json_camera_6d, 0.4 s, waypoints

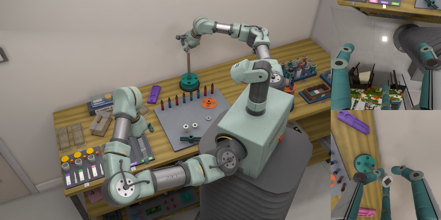R 119 -359 1876, -28 29 92, 31 -88 37, 29, tips 0 -13 148, 20 11 147, -27 16 146. L -101 127 1218, 8 68 73, 58 -63 52, 142, tips 0 82 147, 71 -41 147, -71 -41 147. Base. Camera 1429, -8 -68 -73
{"right": {"position": [0.119, -0.359, 1.876], "rotation": [-0.911, -0.384, -0.153, 0.307, -0.876, 0.371], "gripper": 0.029, "thumb": [0.000, -0.013, 0.148], "index": [0.020, 0.011, 0.147], "middle": [-0.027, 0.016, 0.146]}, "left": {"position": [-0.101, 0.127, 1.218], "rotation": [-0.810, -0.379, 0.447, 0.580, -0.628, 0.520], "gripper": 0.142, "thumb": [0.000, 0.082, 0.147], "index": [0.071, -0.041, 0.147], "middle": [-0.071, -0.041, 0.147]}, "base": [0.000, 0.000, 0.000]}

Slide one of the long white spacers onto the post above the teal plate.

{"right": {"position": [0.119, -0.350, 1.884], "rotation": [-0.911, -0.383, -0.153, 0.306, -0.877, 0.371], "gripper": 0.014, "thumb": [0.000, -0.009, 0.146], "index": [0.020, 0.012, 0.147], "middle": [-0.021, 0.011, 0.144]}, "left": {"position": [-0.101, 0.128, 1.219], "rotation": [-0.810, -0.379, 0.447, 0.580, -0.628, 0.519], "gripper": 0.142, "thumb": [0.000, 0.082, 0.147], "index": [0.071, -0.041, 0.147], "middle": [-0.071, -0.041, 0.147]}, "base": [0.000, 0.000, 0.000]}
